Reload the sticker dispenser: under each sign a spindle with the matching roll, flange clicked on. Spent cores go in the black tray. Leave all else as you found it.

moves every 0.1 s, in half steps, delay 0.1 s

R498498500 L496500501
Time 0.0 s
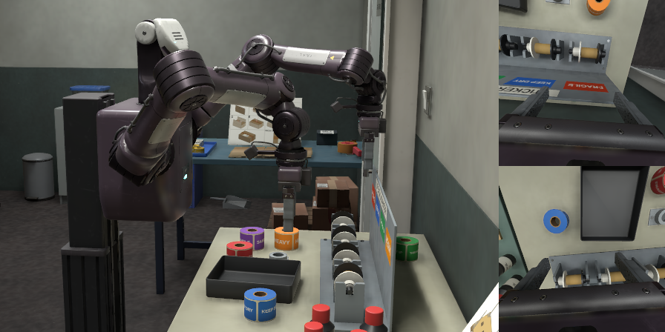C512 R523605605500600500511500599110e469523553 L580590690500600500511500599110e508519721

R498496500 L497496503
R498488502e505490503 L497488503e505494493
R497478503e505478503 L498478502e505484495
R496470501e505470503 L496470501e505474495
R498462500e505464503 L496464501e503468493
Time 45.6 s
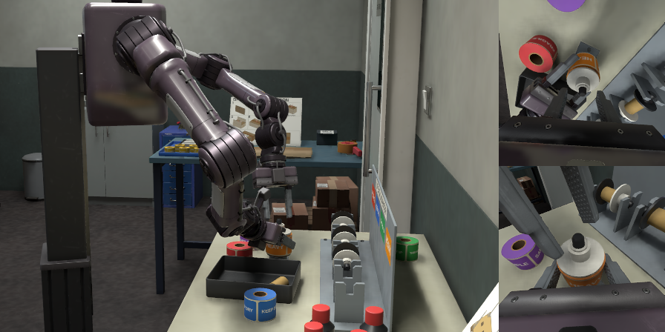C512 R522639674551551569580500441066e489561564 L519621673508593464597500524048e473532756

R498472502 L461474566504500501500e460472550
R500460500 L461484568e458476544
R499452496502502502500 L469490554502500500500e463484535
R503452485508508507500 L477496534502500500500
R508460472513512512500 L489498515
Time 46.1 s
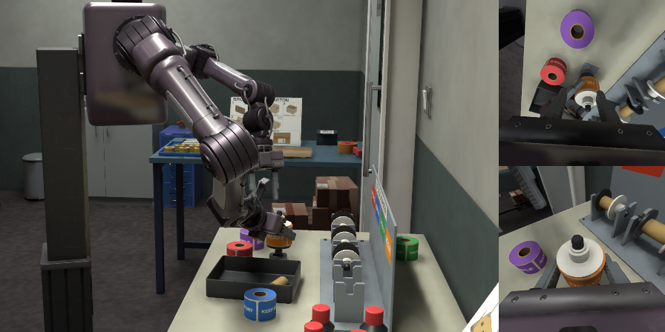C512 R522632674551552569580501440066e490557560 L511614689508594466597500524048e462525768

R514470460517516515500
R516478451520520516500
R518482449521524520500
R516482450523524520500
R517482447523522520500
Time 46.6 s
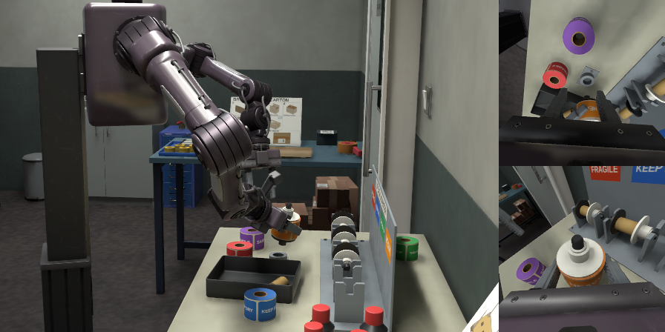C512 R526624663555549568567522429066e486551551 L510614690508594467597500524048e461525770

R515482448521522520500
R517482447521524520500
R517484447523524520500
R518484449523524520500
R518482449521522520500
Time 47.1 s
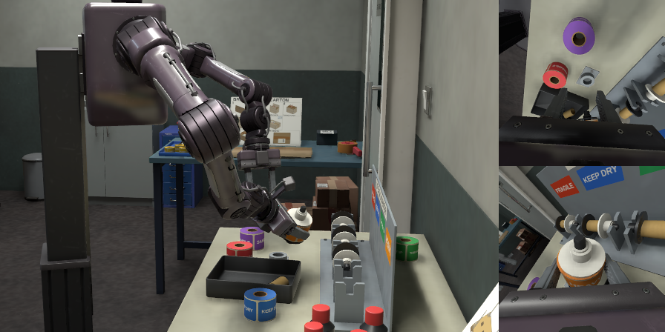C512 R532620648560547565543549424066e481544542 L510614690508594467597500524048e461525770

R517482447521522520500
R515484448521524520500
R515484448521524520500
R517482447521522520500
R518484449523522520500
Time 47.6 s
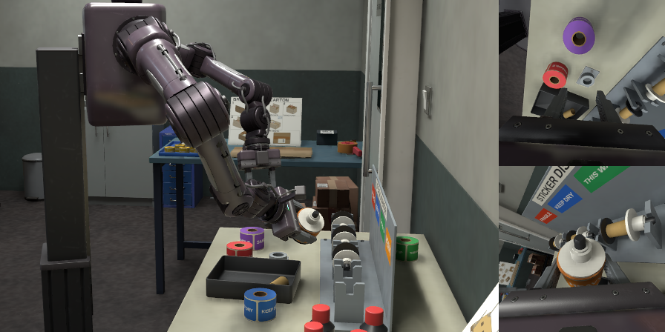C512 R537616634565547560514570430066e476535535 L510614690508594467597500524048e461525770

R516486450523524520500
R516492450521524520500
R518496453521524520500
R519502455521524520500
R519508457521522520500
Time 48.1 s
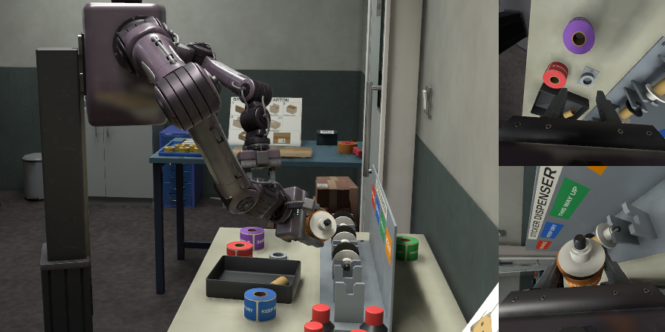C512 R543613620568548555485583446066e473527531 L510614690508594467597500524048e461525770

R519510457521522520500
R519510457521524520500
R517510457521524520500
R517510457523524520500
R519510457523524520500
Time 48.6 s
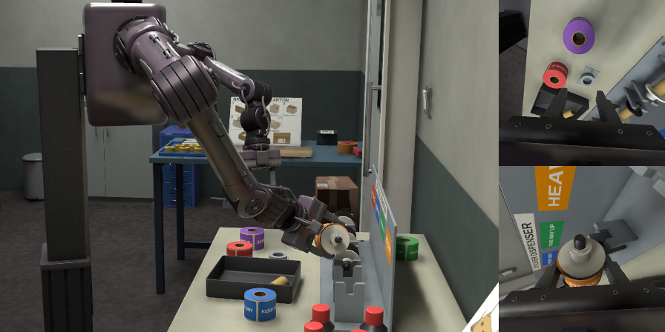C512 R549617607570552550458586470066e472525530 L510614690508594467597500524048e461525770

R517510457521522520500
R516512460521522520500
R516516462518520519500
R514520468516516515500
R509520477510512510500
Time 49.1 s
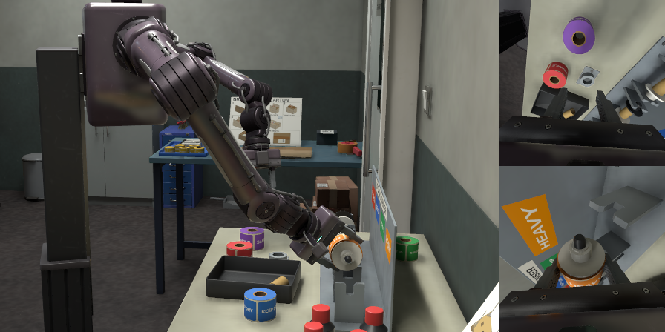C512 R555621596570556545438579498066e471524530 L510614690508594467597500524048e461525770

R502520489506508507500
R498516498
R498508500
hold
hold
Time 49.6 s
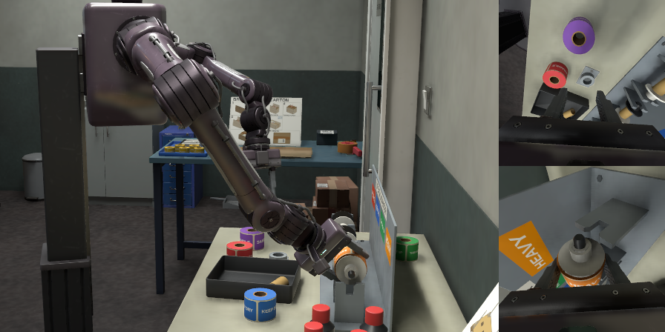C512 R557626592569557544434575506066e472527531 L510614690508594467597500524048e461525770

R497498503502500500500
hold
hold
R496498501
R496502501e509502504
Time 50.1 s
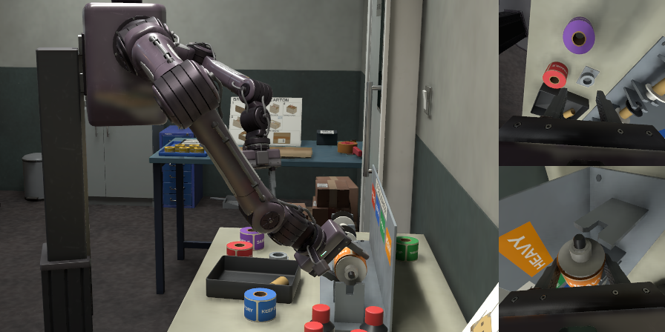C512 R556626592569557544434575507066e472527531 L510614690508594467597500524048e461525770

R496506501
R497510503
R495516503
R496518501
R496520501500502500500
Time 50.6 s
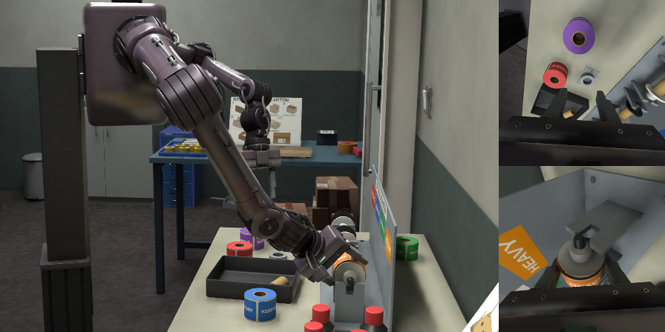C512 R556630592569557544434575507066e474529532 L510614690508594467597500524048e461525770

R497518503
R496516501
R496510501
R498504500
R498502502500500498515
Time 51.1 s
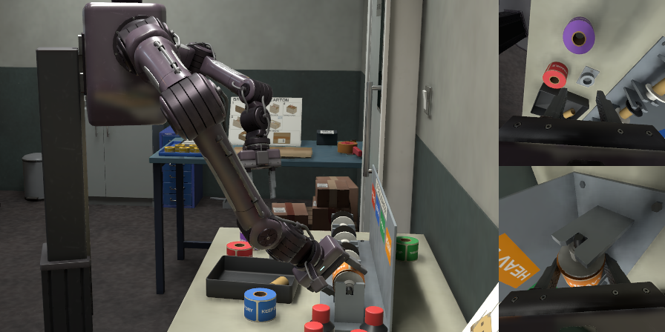C512 R556635592569557544434575507066e475532534 L510614690508594467597500524048e461525770

hold
hold
hold
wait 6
R497496503
hold
